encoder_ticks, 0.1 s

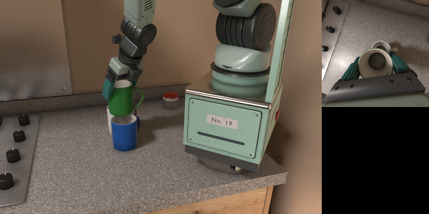R joints -72 43 -53 145 -43 -19 -87, 349 63 1077, 44 -12 -89, -27 -96 0, 80. Camera -165 748 1389, 43 -81 -40, -88 -47 1
1226,2536,1440,3703,1560,1829,1056,80

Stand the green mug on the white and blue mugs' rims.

1227,2541,1442,3702,1563,1826,1056,66
